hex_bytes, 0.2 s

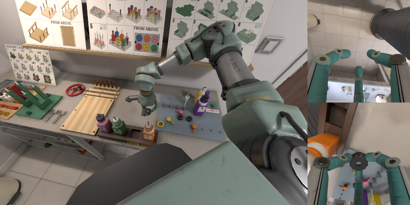R -34 531 381, 0 100 0, 33 0 94, 32, tips 0 -24 145, 21 12 146, -22 13 146. L -488 106 -38, 0 100 0, 88 0 47, 40, tips 0 28 146, 24 -14 146, -24 -14 146. Head -25 50. Camera 690, 0 77 64, 100 0 0

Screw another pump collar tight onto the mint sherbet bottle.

9996D16D67FE80B500E048008008008008008008008008008017FB802800800800B83800800800800800800800800800800800
